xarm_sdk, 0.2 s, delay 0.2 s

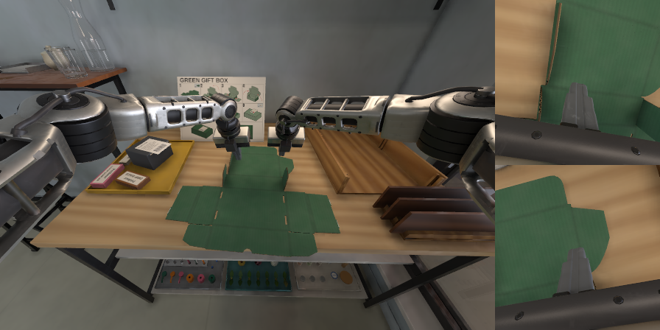R 626 -128 89, 41 -8 -91, -10 -99 4, 0. L 610 34 83, 24 -16 -96, -13 -98 13, 0. Base. Head 0 40. Camera 125 0 449, 76 0 -64, 0 -100 0
right.set_servo_cartesian([625.7, -128.2, 89.2, 177.7, -24.4, -5.1])
right.set_gripper_position(0)
left.set_servo_cartesian([609.7, 33.6, 82.8, 172.3, -14.7, -5.6])
left.set_gripper_position(0)
base.move(0.0, 0.0, 0.0)
head.move(0.0, 40.1)

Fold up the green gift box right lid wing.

right.set_servo_cartesian([645.7, -201.0, 42.8, 172.6, -28.1, -4.9])
right.set_gripper_position(1)
left.set_servo_cartesian([632.9, 33.1, 81.7, 173.0, -22.3, -5.6])
base.move(0.0, 0.1, 0.0)
head.move(0.1, 40.1)
